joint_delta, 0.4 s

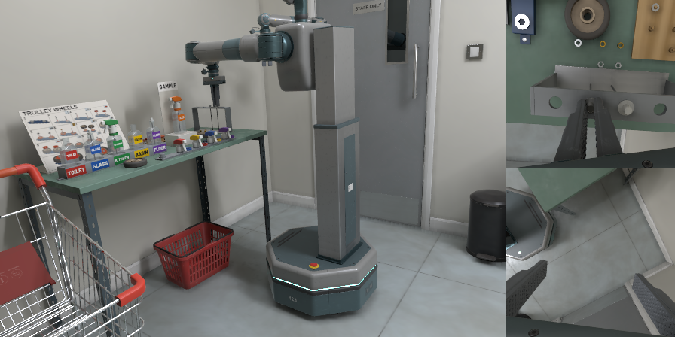R joints 123 57 -102 113 -68 97 3, 512 -330 1217, 0 0 -100, 79 -61 0, 125. L joints 92 8 -97 72 -86 84 -12, 680 -23 1008, 0 1 -100, 97 23 1, 11. Torso joints 773. Base. Camera -933 1627 1222, 62 -74 -26, -78 -62 -8

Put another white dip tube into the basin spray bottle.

R500500500501500500500500 L536501519501526534499496 B500500500
